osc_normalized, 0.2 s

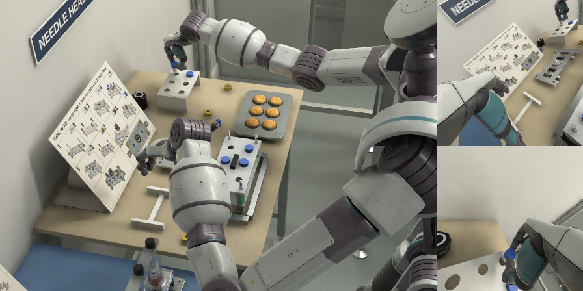R 910 -586 100, 3 -3 -100, 78 -62 4, 12, tips 24 35 133, 26 78 135, 9 55 85. L 657 52 164, 0 0 -100, -96 27 0, 119, tips 22 14 152, 30 -130 153, 6 -130 155. Base. Camera 41 1201 1349, 28 -72 -64, -94 -35 -3

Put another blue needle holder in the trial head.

[-0.021, 0.015, 0.213, -0.002, -0.005, 0.013, 0.85, 0.000, 0.000, 0.000, 0.000, 0.000, 0.000, 0.000, 0.000, -0.007, 0.000, 0.000, 0.000, 0.000, 0.000, 0.000, -1.00, 0.000, 0.000, 0.000, 0.000, 0.000, 0.000, 0.000, 0.000, 0.000, 0.000, 0.000, 0.000]
